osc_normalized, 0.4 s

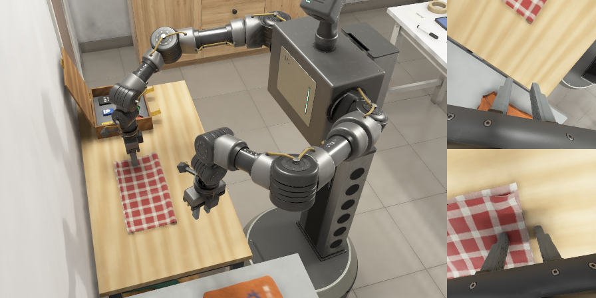R 622 -270 814, 0 5 -100, -9 -100 -5, 44. L 525 200 1004, 9 -11 -99, -96 -26 -5, 30. Base. Camera 802 1008 2111, -28 -65 -71, -92 39 1

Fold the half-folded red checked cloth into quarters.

[0.000, 0.003, -0.034, 0.009, -0.003, 0.000, 0.39, 0.000, 0.000, 0.000, 0.000, 0.000, 0.000, 0.46, 0.000, 0.000, 0.000]
